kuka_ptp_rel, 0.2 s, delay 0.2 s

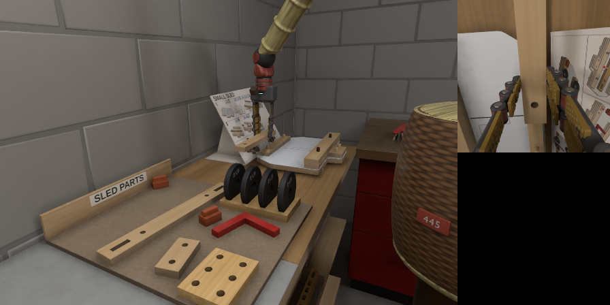R joints 77 46 25 63 1 46 63, 200 -698 123, 1 0 -100, 64 -77 0, 39. Torso joints 424. Base. Camera 707 321 390, -32 -90 -29, -94 34 -3

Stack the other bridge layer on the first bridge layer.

PTP_REL {A1 3.02, A2 3.99, A3 -2.51, A4 -4.63, A5 -0.07, A6 3.19, A7 -3.42}
GRIP(0.2)
